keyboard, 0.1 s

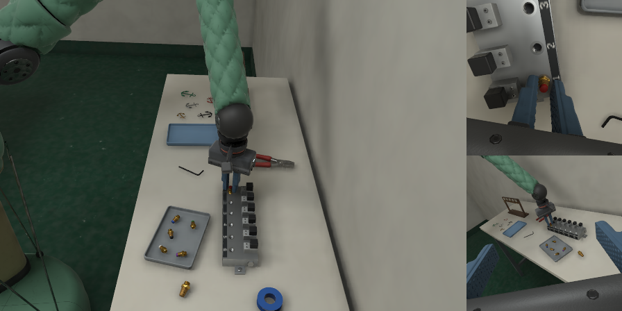R -356 336 260, 64 19 74, 74 9 -67, 110. L 27 712 767, 0 100 0, -92 0 38, 16. Camera 1563, 3 62 78, 100 -5 0

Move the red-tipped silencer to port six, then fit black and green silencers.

L> w1 e12
